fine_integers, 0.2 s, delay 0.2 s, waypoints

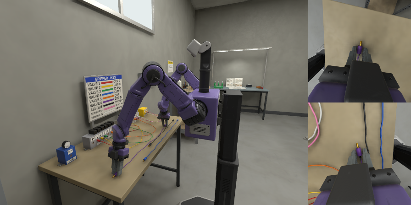R 401 -241 15, 1 -26 -97, -100 -5 0, 21. L 401 457 15, 0 25 -97, 100 0 0, 22. Base. Camera -59 986 521, 41 -89 -22, -91 -41 -2
40058,-24126,1524,21391,-20266,2820,2131,40077,45742,1517,-20807,-20869,-2697,2151,0,0,0

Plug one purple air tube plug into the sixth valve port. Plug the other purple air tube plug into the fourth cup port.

40114,-24139,1582,21401,-20277,2822,0,40067,45739,1470,-20801,-20876,-2700,35,5,0,-1
